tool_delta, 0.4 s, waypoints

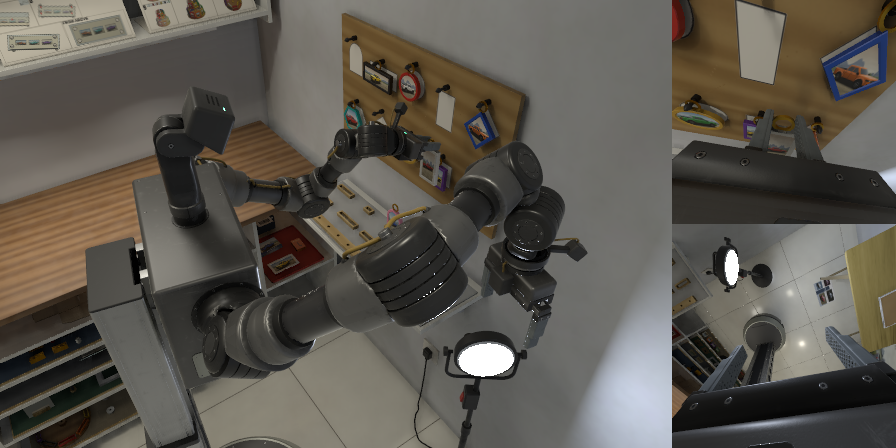R 272 691 592, 0 100 0, 37 0 -93, 110. L 233 736 1226, 78 35 51, 55 0 -84, 29. Base. Camera 1209, -2 63 77, 100 3 0

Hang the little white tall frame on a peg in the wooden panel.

R501499500 L589455473501501500471 B500500500
